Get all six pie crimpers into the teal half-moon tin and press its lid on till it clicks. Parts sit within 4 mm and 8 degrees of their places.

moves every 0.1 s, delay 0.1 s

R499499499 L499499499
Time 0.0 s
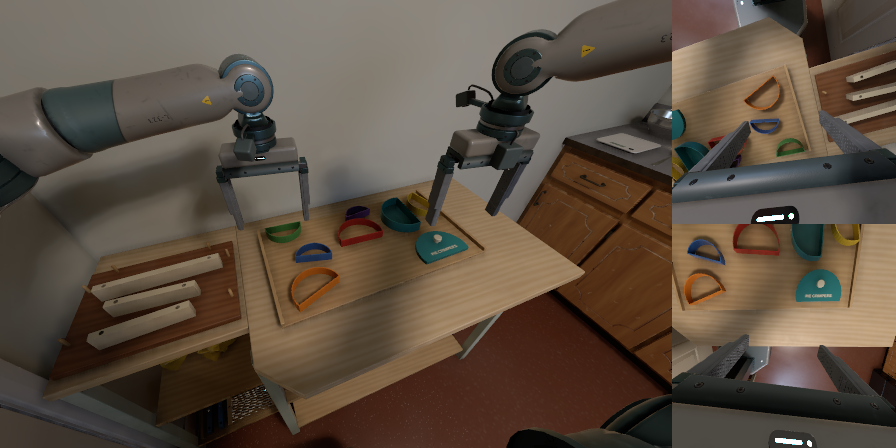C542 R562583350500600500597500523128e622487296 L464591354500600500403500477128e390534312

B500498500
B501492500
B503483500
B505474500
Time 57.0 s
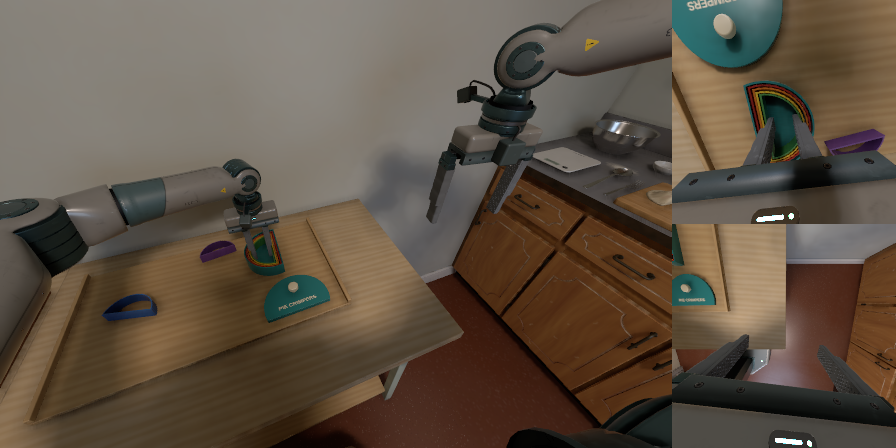C542 R562582350500600500597500523128e622487295 L442644377500600500407500464033e387564313

hold
hold
L500499498500500500490
L500499498500500500490
L500499499500500500490
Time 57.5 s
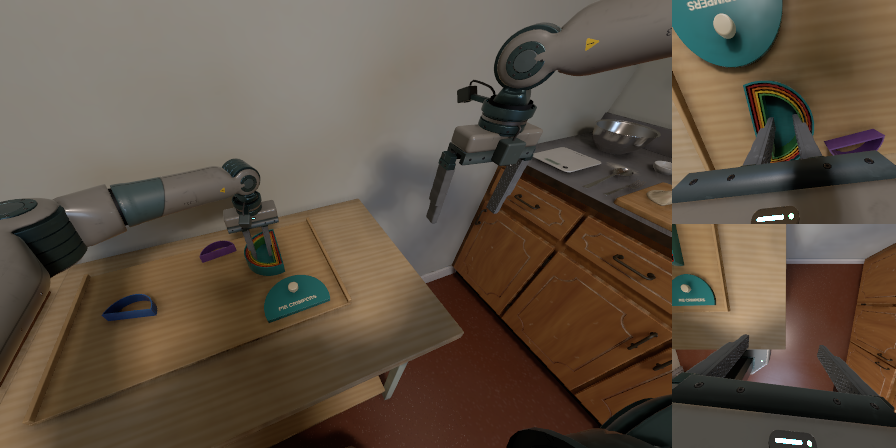C542 R562582350500600500597500523128e622487295 L442644377500600500407500464023e387564312

L499499499
L499498499
L499495499
L499491499
L498481498500499500497
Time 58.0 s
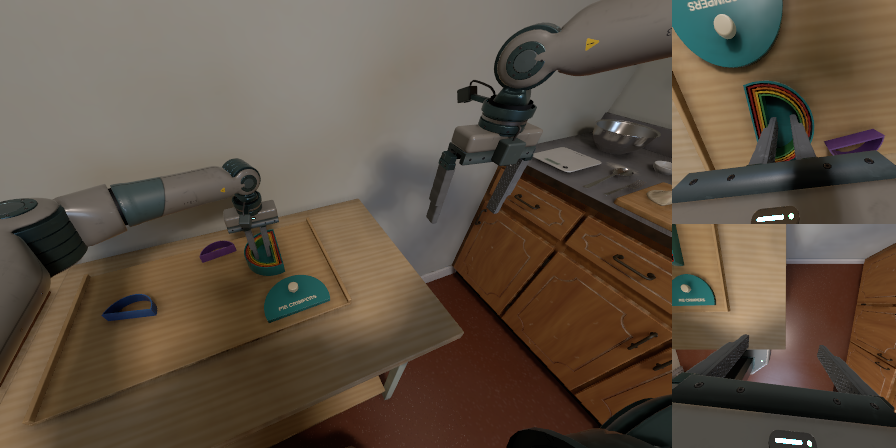C542 R562582350500600500597500523128e622487295 L442643377500600500407500464023e387564312

L495470496500498500500
L483467489500491500490
L469471480500484500500
L450481469500474500500
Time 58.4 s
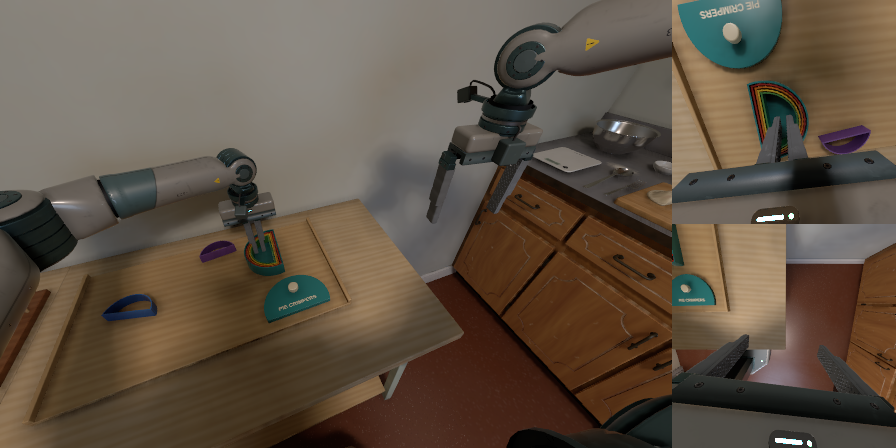C542 R562582350500600500597500523128e622487295 L440636376500600500408500461010e385559311

L437491461500467500500
L428497456500462499500
L425499454499460499500
L424499453499459500500
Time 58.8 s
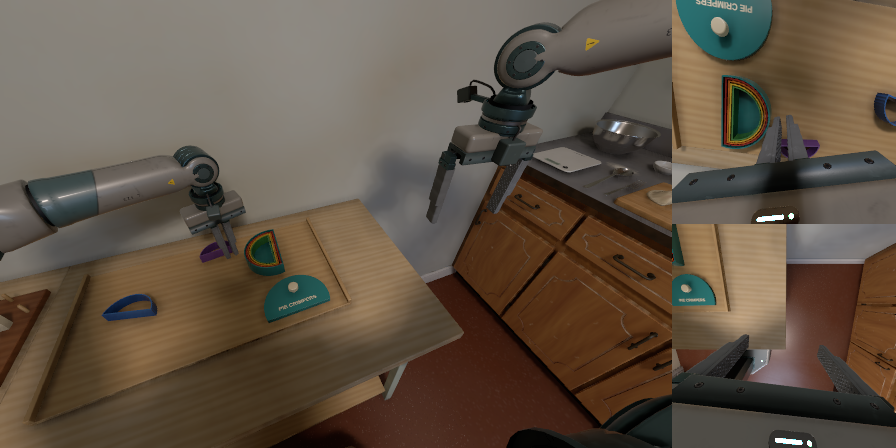C542 R562581350500600500597500523128e622487295 L422631365500600501426500432010e368557299

L425499453499459500500e451496442
L425500453499459500500
L425501454499459500500
L429503456499462500500
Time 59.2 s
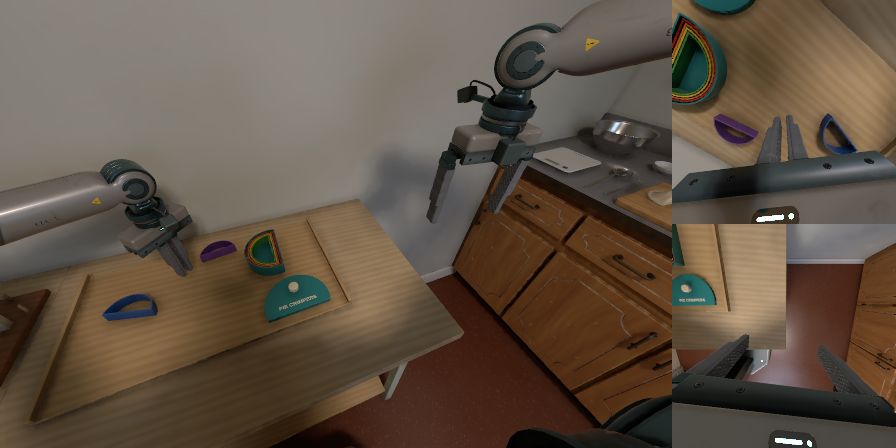C542 R562581350500600500597500523128e622487295 L397631350500600500466500406010e350556279

L436504460500465500500
L453503470500474501500
L470502481500483501500
L486501490
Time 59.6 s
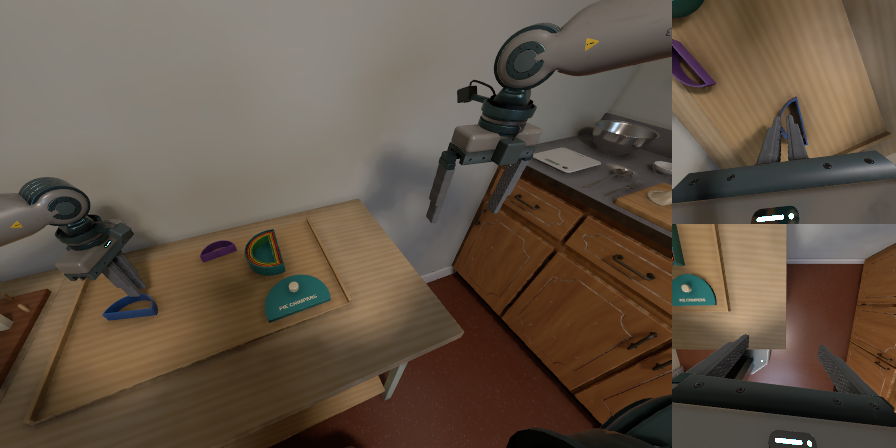C542 R562581350500600500597500523128e623487296 L375633336501600500506500400010e340557259

hold
L499499498
hold
L500499499500500500500
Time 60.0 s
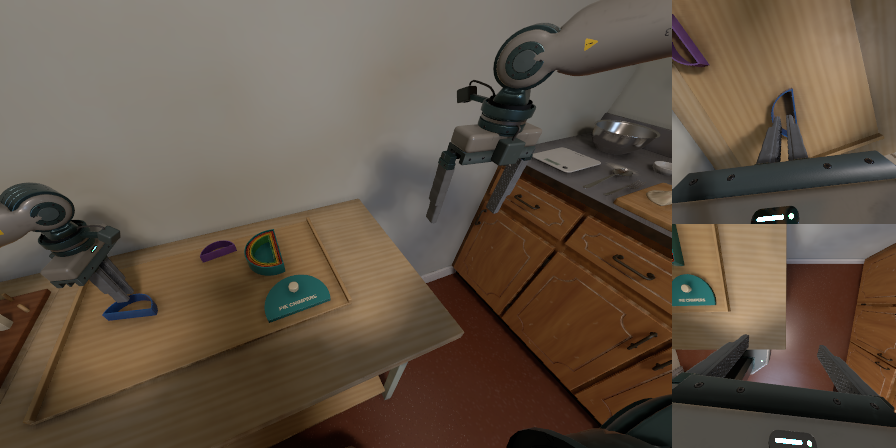C542 R562581350500600500597500523128e622487296 L371633334500600500513500401010e338557256

hold
hold
L501499499
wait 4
L501499499
hold
hold
L501505500
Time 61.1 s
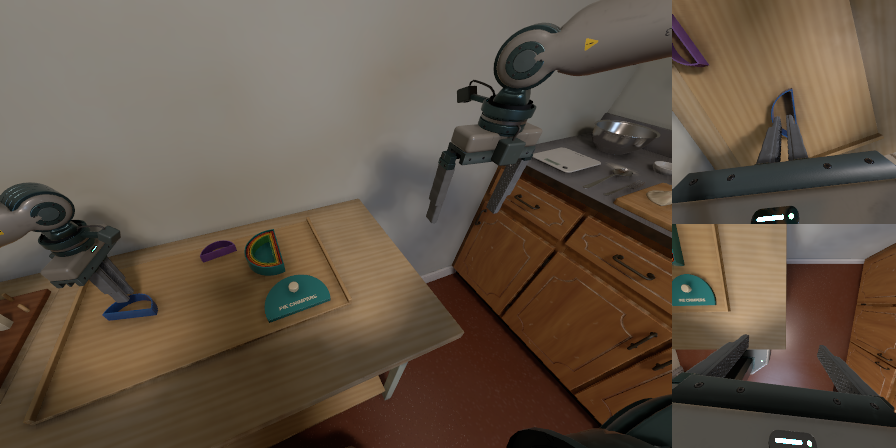C542 R562581350500600500597500523128e622487296 L371633334500600500513500401010e338557256

L501513500
L501522499
L500527499
L500525499
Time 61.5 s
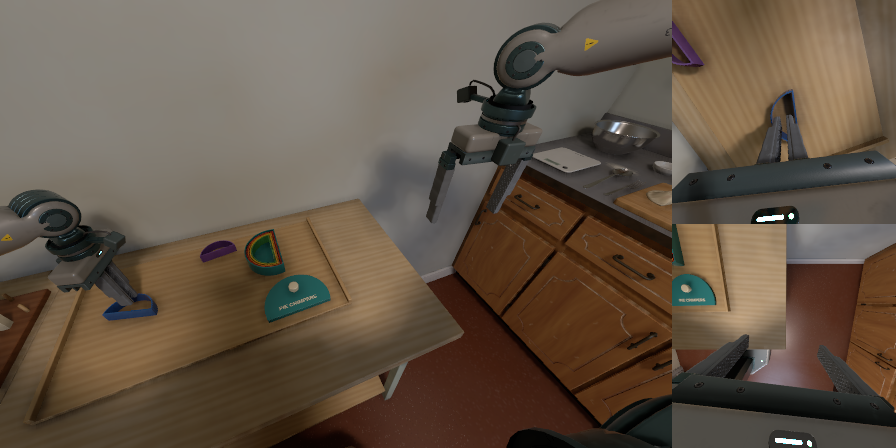C542 R562581350500600500597500523128e622487296 L372638334500600500513500401010e338559256

L500520499
L500511499
L500505499500500500518
hold
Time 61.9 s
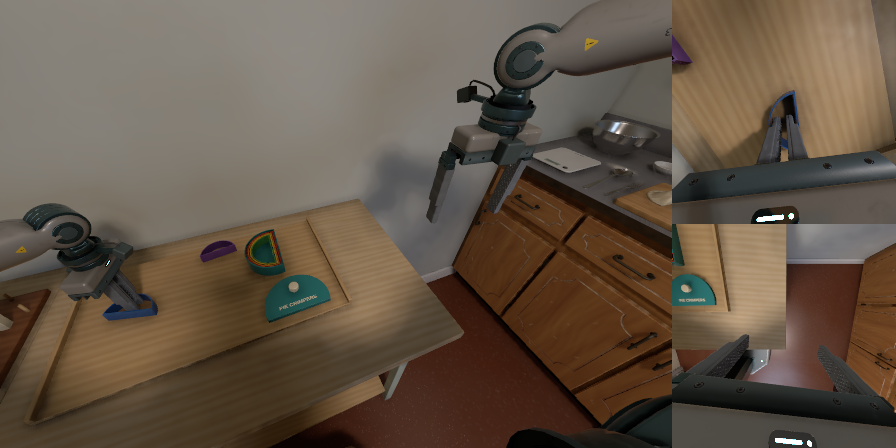C542 R562581350500600500597500523128e622487296 L372644334500600500513500401011e339562257

L501498499
L501494499e501496503
L501487499e500493501
L501475500500499500500e500487502
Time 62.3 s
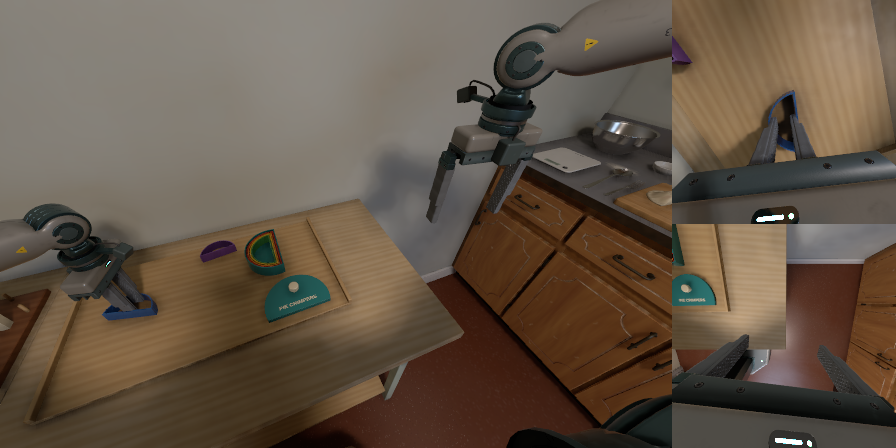C542 R562581350500600500597500523128e622487296 L372644334500600500513500401023e339562257

L503464500500498500500
L510463505500492500500
L521469512500485500500
L538481522500473500500
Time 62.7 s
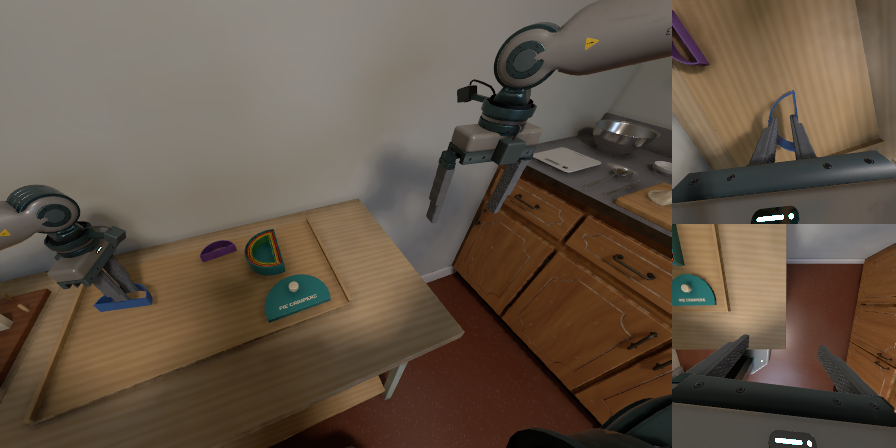C542 R562581350500600500597500523128e622487296 L374632336500600500521500402023e339556259

L552490531500463500500
L562496536500456500500
L566499539500453500500
L568499539500451500500e540500560
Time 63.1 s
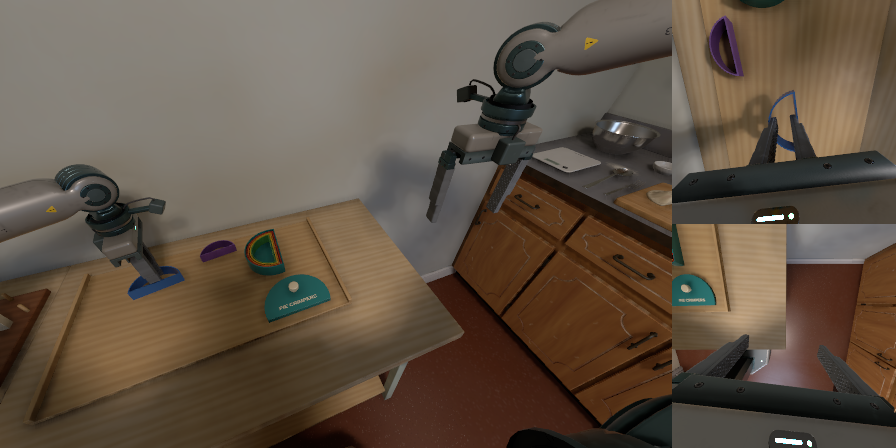C542 R562581350500600500597500523128e622487295 L390630345500600500557500418023e345556270

L568499539500451500500e544498559
L568499539500451500500e548498557
L568500539501451500500e552501554
L568502539501450500500e555504552
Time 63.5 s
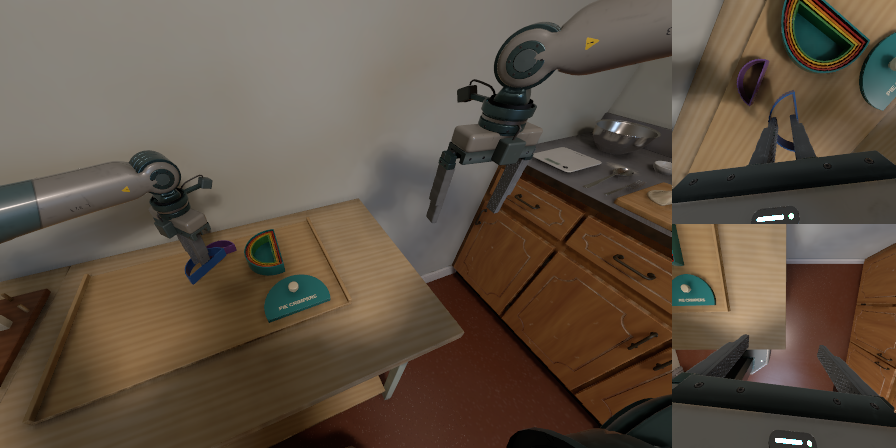C542 R562581350500600500597500523128e622487295 L412630359500600499592499461023e358555290

Re498502503 L567504539501451500500e558507548
L562507536501454500500
L555507532501460500500
L540507522501471500500
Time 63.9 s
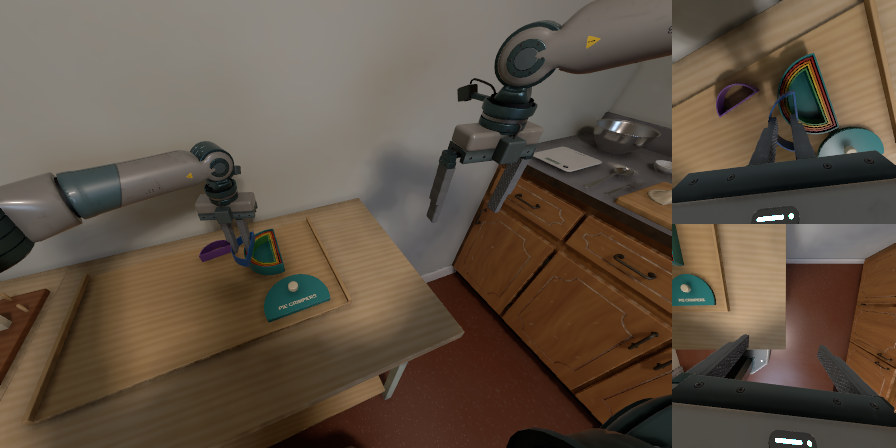C542 R562581350500600500597500523128e622487295 L434631372500600499599500515023e377557306

L524505513501482500500
L510502505501491500500
L503500501
hold
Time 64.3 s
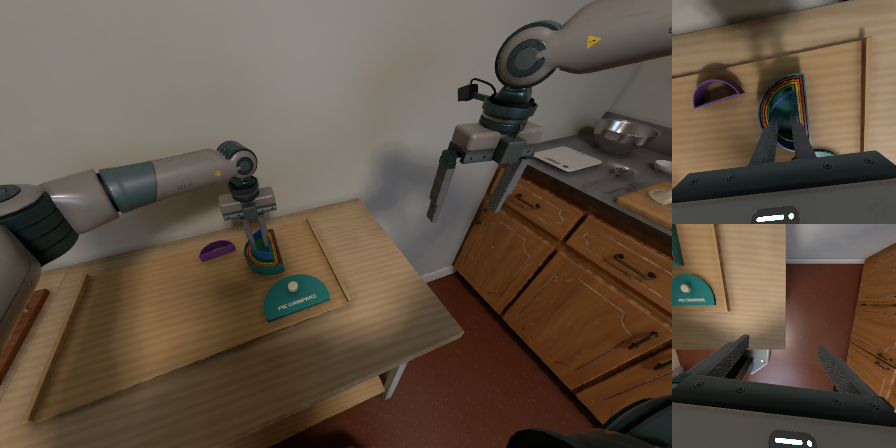C542 R562581350500600500597500523128e622487295 L442633377500600500593500536023e387558313

hold
hold
hold
hold
hold
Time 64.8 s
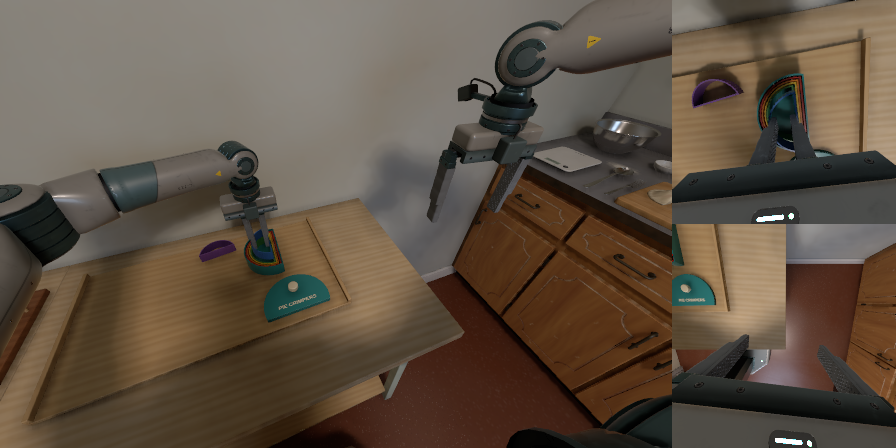C542 R562581350500600500597500523128e622487295 L443633377500600500593500536023e387558313

hold
L499499499
L498499499
hold
L498499498
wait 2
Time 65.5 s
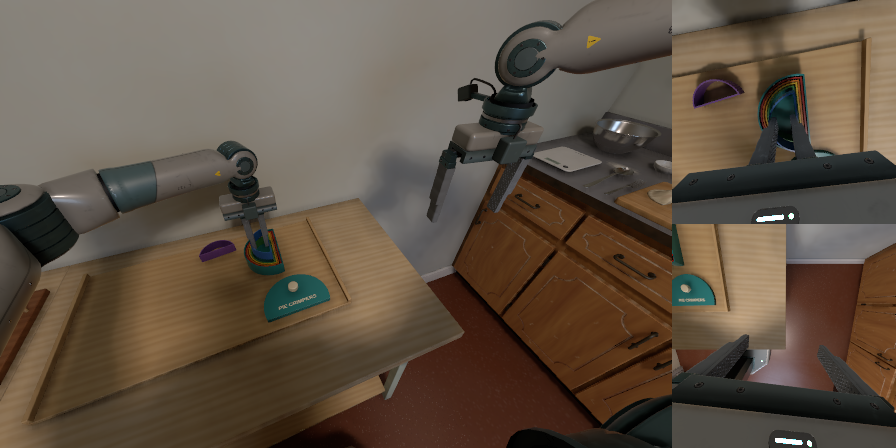C542 R562581350500600500597500523128e622487295 L442633377500600500593500536023e387558313

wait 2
L499501500
L498503500
L498505500
L498506500
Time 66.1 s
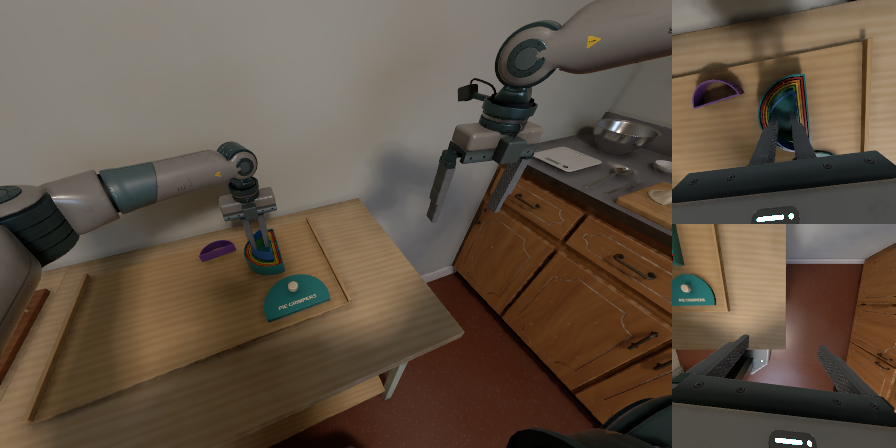C542 R562581350500600500597500523128e622487295 L442634377500600500593500536023e387559313

L499506499
L499506499
L499506499
L499506499
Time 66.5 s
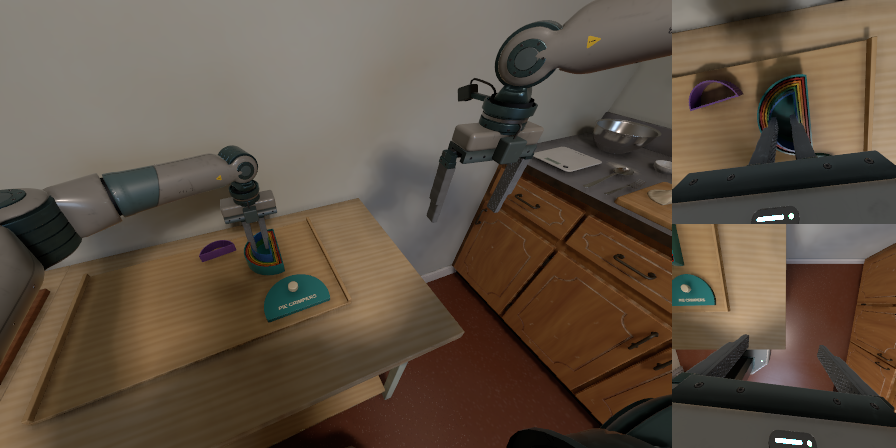C542 R562581350500600500597500523128e622487295 L442637378500600500593500536023e387560313

L499506499
L500506498
L500506498
L500507498
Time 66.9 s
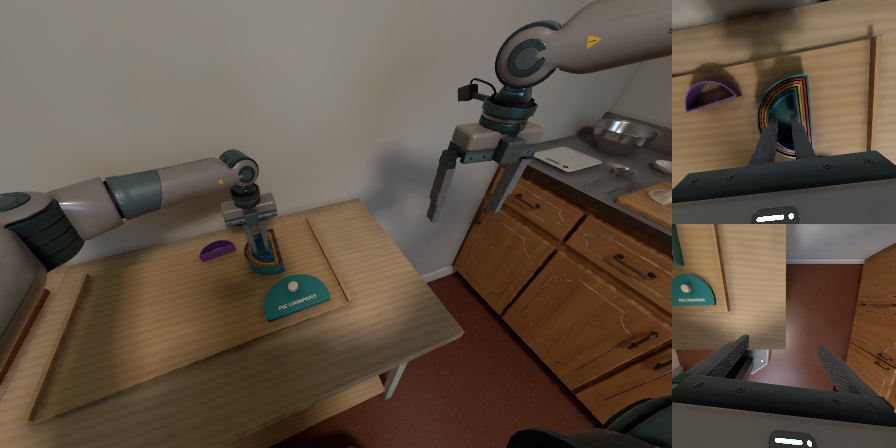C542 R562581350500600500597500523128e622487295 L442639378500600500593500536023e387561313

L499507499
L499507499
L499506499
L499506499
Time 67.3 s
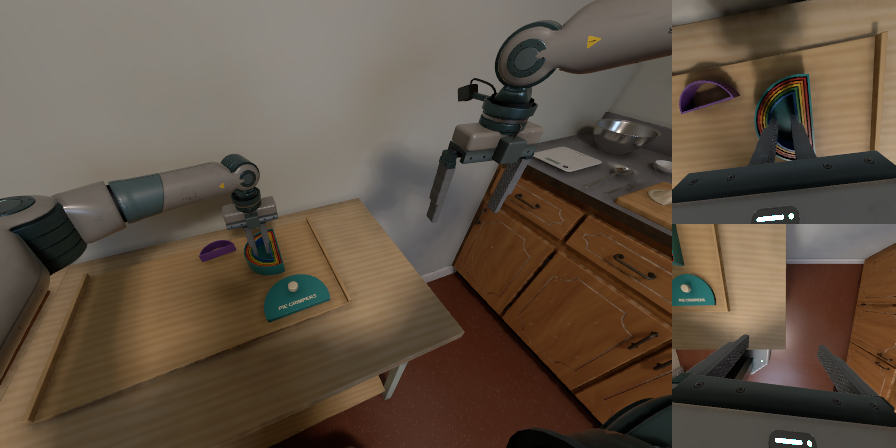C542 R562581350500600500597500523128e622487295 L442642377500600500593500536023e387563313

L499506499
L499506499
L499499499
hold
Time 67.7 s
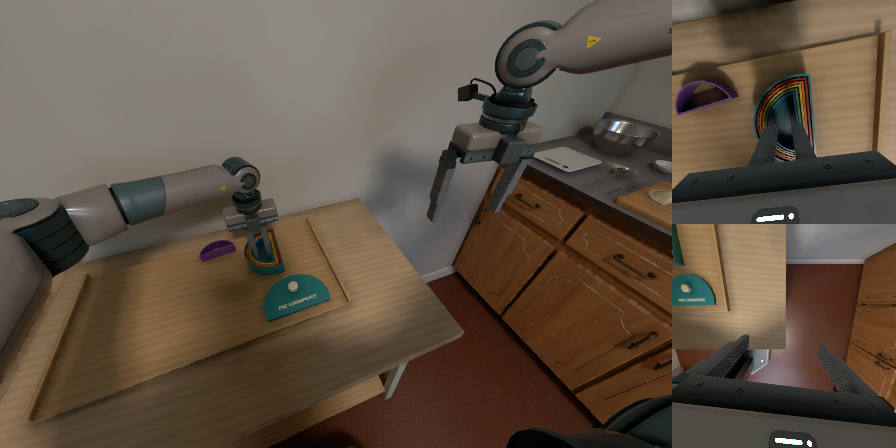C542 R562581350500600500597500523128e622487295 L442643378500600500593500536023e388564313

hold
hold
hold
hold
L500499498500500500488
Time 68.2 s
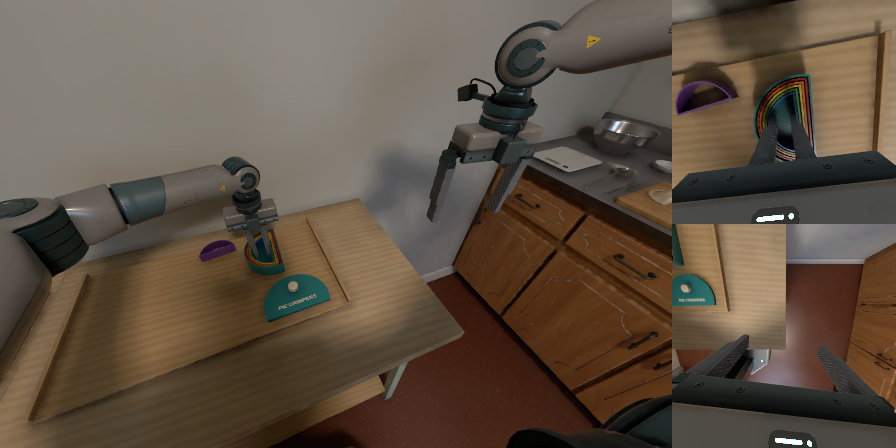C542 R562581350500600500597500523128e622487295 L442643378500600500593500536023e387564313

hold
hold
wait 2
L499496499
L499492499
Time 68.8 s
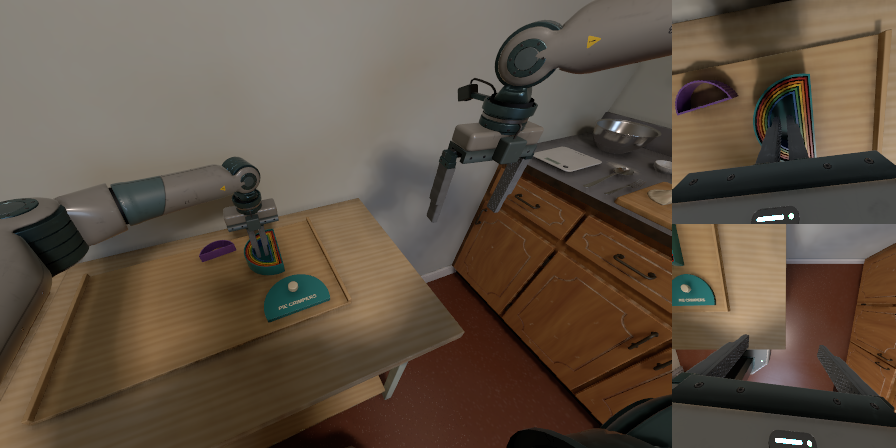C542 R562581350500600500597500523128e622487295 L442643377500600500593500536011e388564313

L498483499500502500500
L496472499500503500489
L489468501500512500500
L478470502500524500500
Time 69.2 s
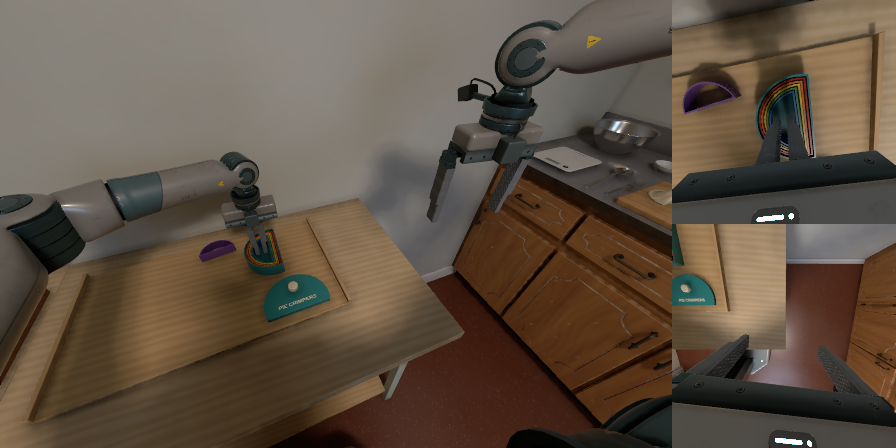C542 R562581350500600500597500523128e622487295 L441637378500600500594500534000e386560312

L466480503500538500500
L456489505500549500500
L450496505500555499500
L448499506500558499500
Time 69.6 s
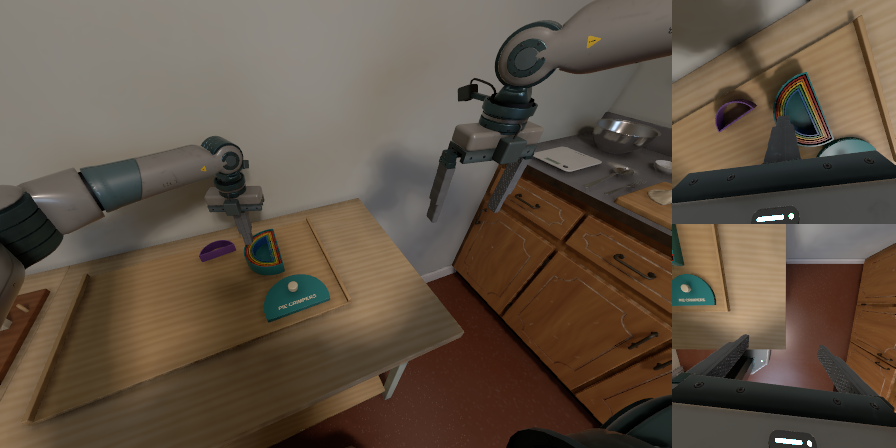C542 R562581350500600500597500523128e622487295 L430631379500600500600500491000e380557309

L448502505500559500500
L451503505500557500500
L455504505500552500500
L466503503500539500500
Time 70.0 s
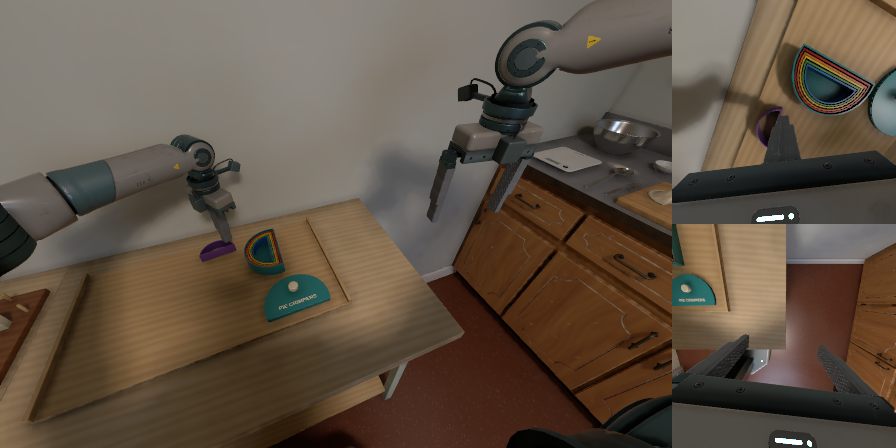C542 R562581350500600500597500523128e622487295 L415631381500600500578499437000e376558306

L478502502501525500500
L489500500501513500500
hold
hold
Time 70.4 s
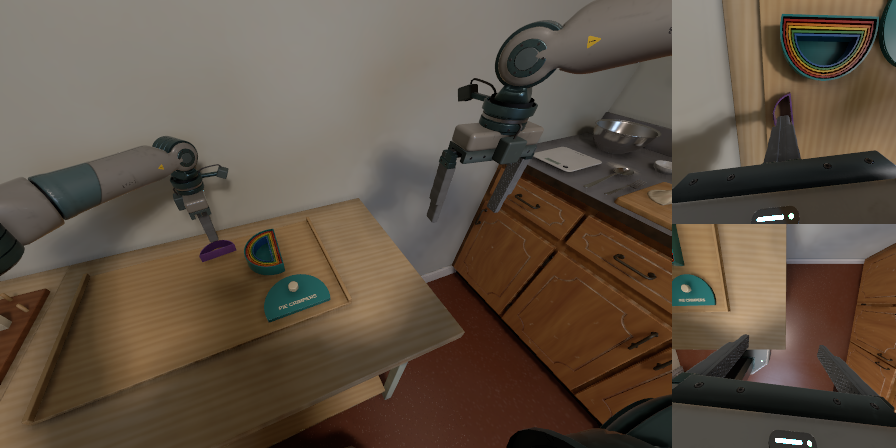C542 R562581350500600500597500523128e622487295 L406632382501600500550499414000e373559303

hold
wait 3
L501499499
hold
hold
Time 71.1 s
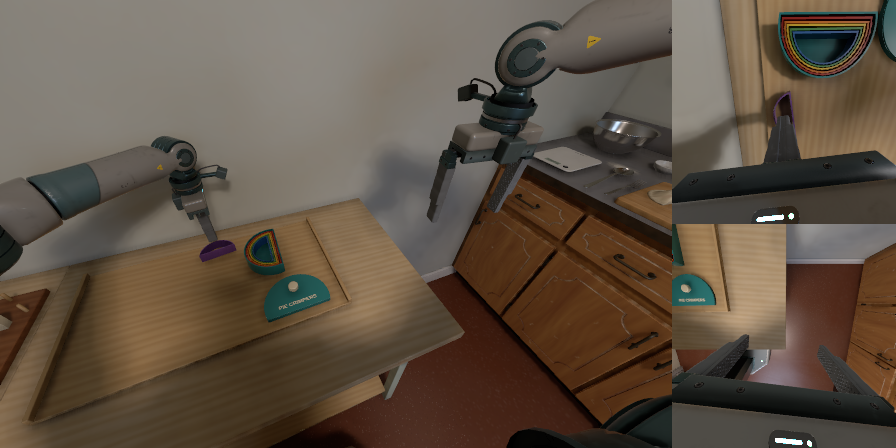C542 R562581350500600500597500523128e622487295 L406632382500600500549500413000e373559304

hold
hold
L500506499
L500514499
L500523498
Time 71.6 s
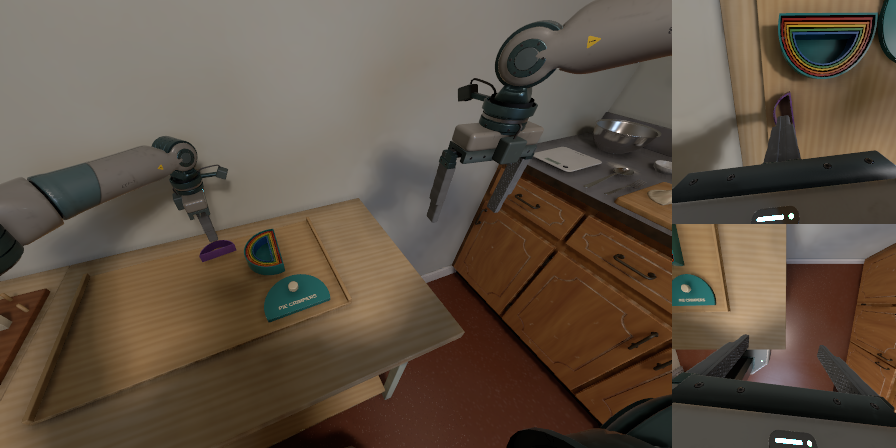C542 R562581350500600500597500523128e622487295 L406633383500600500549500413000e373559304

L499527499
L499525499
L499519498
L500511499
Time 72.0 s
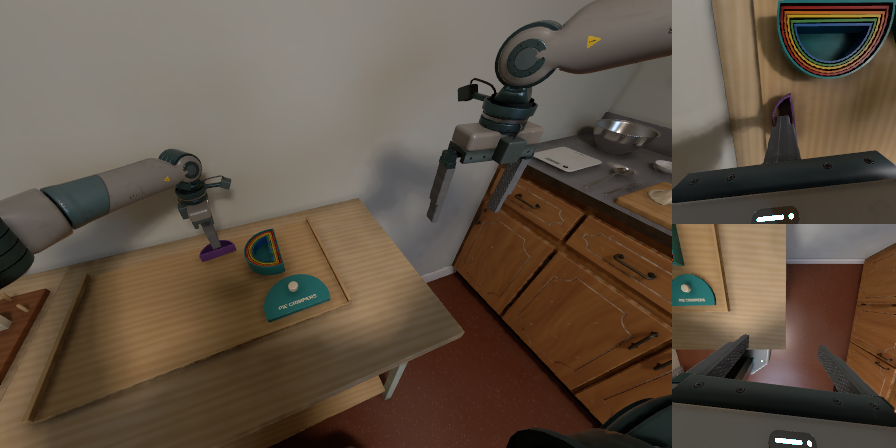C542 R562581350500600500597500523128e622487295 L406641382500600500549499413000e374563304

L500505498500500500518
hold
L500498499
L500494499
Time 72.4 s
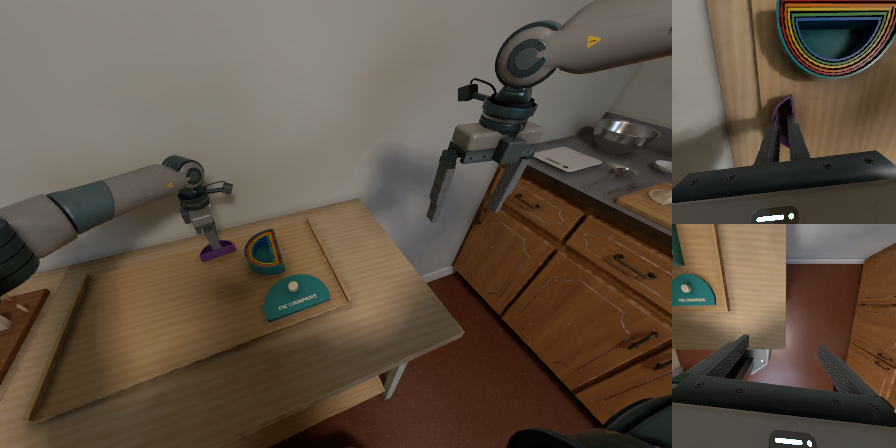C542 R562581350500600500597500523128e622487295 L406644382500600500549500413014e374565304

L500488499
L500475499
L502464498500497500500
L510462497500489500500
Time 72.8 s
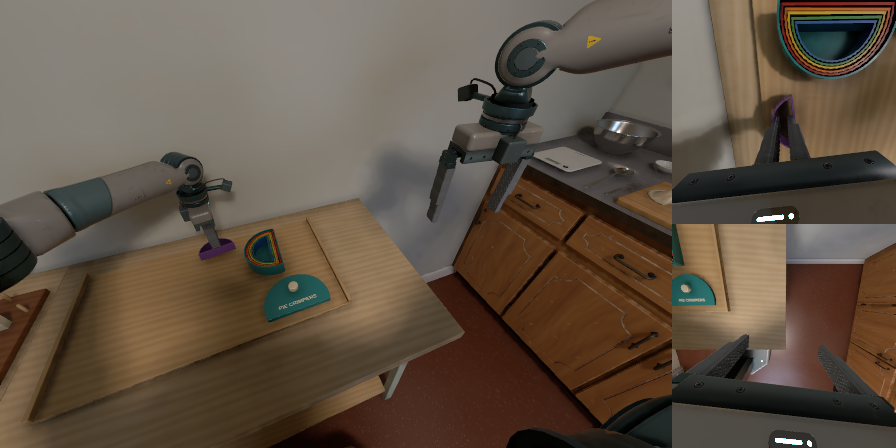C542 R562581350500600500597500523128e622487295 L406639382500600500549499413014e374562304

L520469495500478500500
L533481494500463500500e512488510
L542491493500452500500
L549498492500445500500
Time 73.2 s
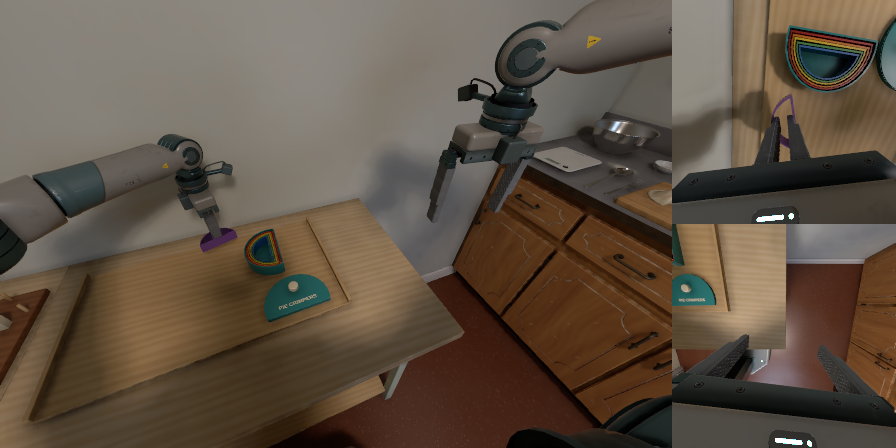C542 R562581350500600500597500523128e622487295 L413630381500600500572500430014e376557306

L551502491500442500500
L552504491500441500500
L551507491500441500500
L547508491500446500500
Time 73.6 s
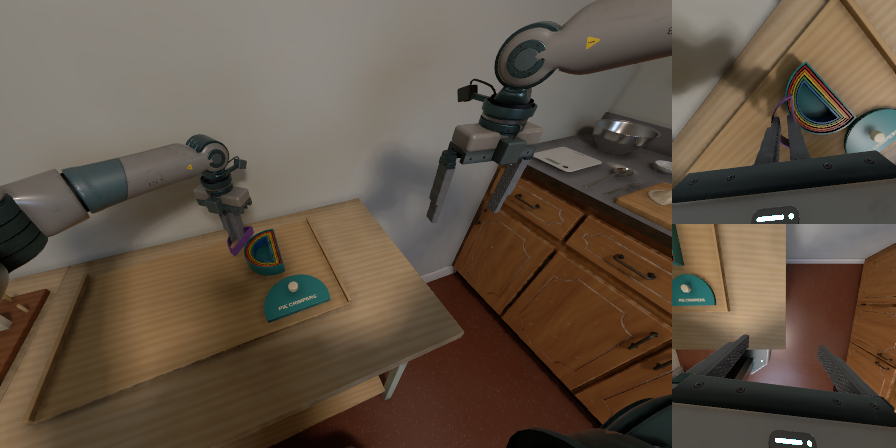C542 R562581350500600500597500523128e622487295 L428631379500600500598500481014e380557309

L535507493500459500500
L522504495500474500500
L509502497500487499500
hold
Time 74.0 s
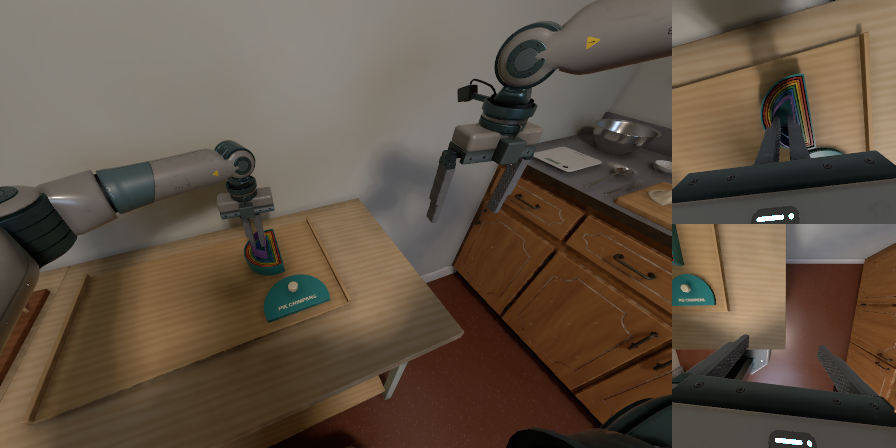C542 R562581350500600500597500523128e622487295 L442633377499600500594501534014e387559312

hold
L500499499500500500500
hold
hold
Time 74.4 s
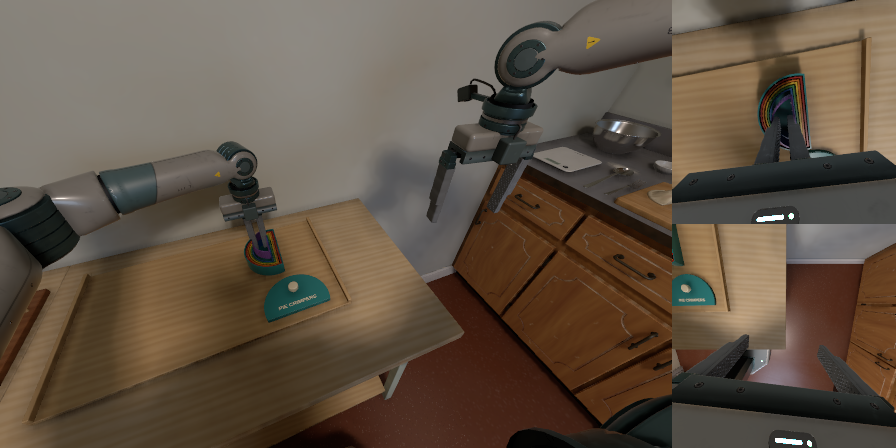C542 R562581350500600500597500523128e622487295 L442634377500600500593500536014e387559312

hold
hold
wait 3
L498499498
hold
